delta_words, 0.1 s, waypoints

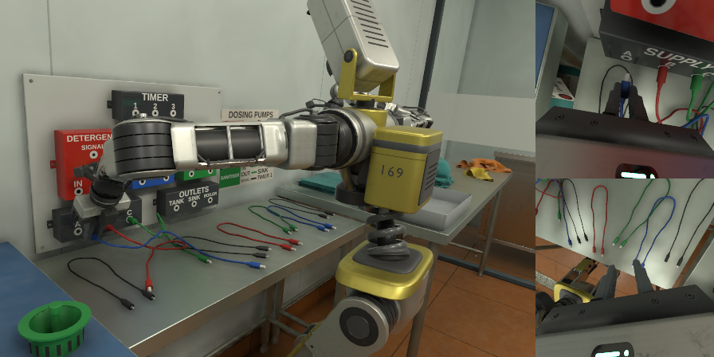R 187 181 1256, -30 93 -21, 16 26 95, 30. L -393 372 832, -39 86 32, 63 0 78, 15. Base. Camera 460, 2 24 97, 100 -8 0

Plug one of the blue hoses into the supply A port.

R right 0 tipleft 1 L left 12 down 1 away 2 close 14 B500500500
